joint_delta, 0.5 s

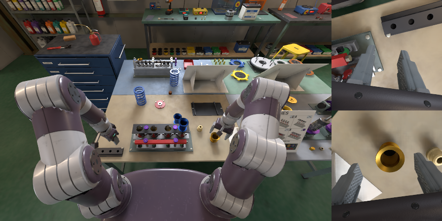R joints 24 28 33 97 0 22 6, 392 -333 883, -1 0 -100, 49 87 0, 84. L joints 22 8 39 113 0 20 -47, 326 295 935, 0 0 -100, 42 91 0, 38. Torso joints 738. Base. Head 0 52. Camera 17 0 1607, 61 0 -79, 0 -100 0

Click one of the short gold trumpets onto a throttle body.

R497597508425505466497500 L500500500500500500499500 B500500500 E501500
